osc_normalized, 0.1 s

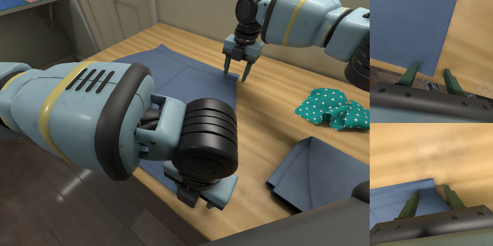R 680 -323 807, 0 0 -100, -75 -66 0, 60. L 320 -66 805, 0 1 -100, -71 -71 -1, 60. Base. Head -14 52. Camera 225 -19 1173, 60 -15 -78, -25 -97 0

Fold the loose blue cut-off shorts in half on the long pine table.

[0.000, -0.004, -0.006, 0.000, 0.000, 0.000, -0.09, -0.004, -0.002, -0.005, 0.000, 0.000, 0.000, -0.09, 0.000, 0.000, 0.000, 0.000, 0.000]
